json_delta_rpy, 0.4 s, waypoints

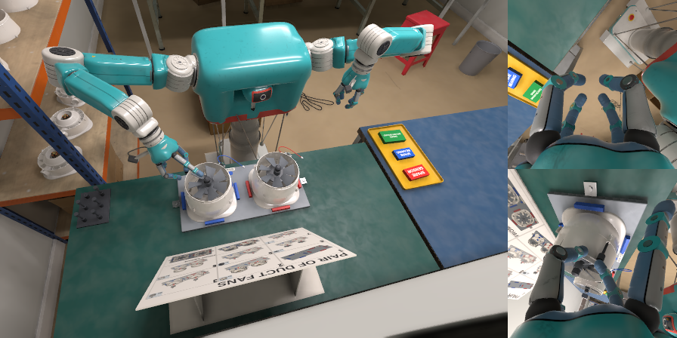R 422 -319 121, 35 36 -86, -69 73 3, 17, tips 0 -18 123, 92 0 112, 0 13 122, -96 0 109. L 301 266 180, 1 -1 -100, -6 -100 1, 31, tips 0 22 123, 22 0 123, 0 -22 123, -22 0 123. Base. Camera 846 -262 764, -50 20 -84, 28 96 6

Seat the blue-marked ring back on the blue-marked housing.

{"right": {"position": {"x": -1.2, "y": 0.1, "z": -13.6}, "rotation": {"roll": -0.5, "pitch": 0.8, "yaw": 0.1}, "grip": 0.33, "thumb": {"thumb_x": 0.0, "thumb_y": -0.3, "thumb_z": 0.1}, "index": {"index_x": 3.9, "index_y": 0.0, "index_z": -3.9}, "middle": {"middle_x": 0.0, "middle_y": 24.0, "middle_z": 7.0}, "ring": {"ring_x": -0.2, "ring_y": 0.0, "ring_z": 0.1}}, "left": {"position": {"x": 0.9, "y": -0.7, "z": 0.1}, "rotation": {"roll": 0.0, "pitch": 0.1, "yaw": 0.0}, "thumb": {"thumb_x": 0.0, "thumb_y": -0.1, "thumb_z": -0.3}, "index": {"index_x": 0.3, "index_y": 0.0, "index_z": 0.1}, "middle": {"middle_x": 0.0, "middle_y": -0.3, "middle_z": 0.1}, "ring": {"ring_x": 0.3, "ring_y": 0.0, "ring_z": -0.2}}}
